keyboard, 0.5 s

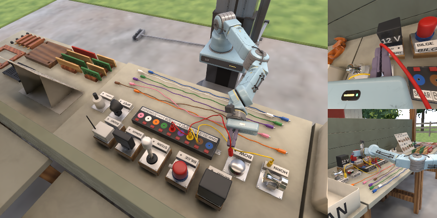R 182 601 321, -35 17 -92, -91 14 38, 2. Camera 768, -7 77 63, 100 9 0

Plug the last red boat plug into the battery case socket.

> a34 f29 s26 k3 q3 j9 x2
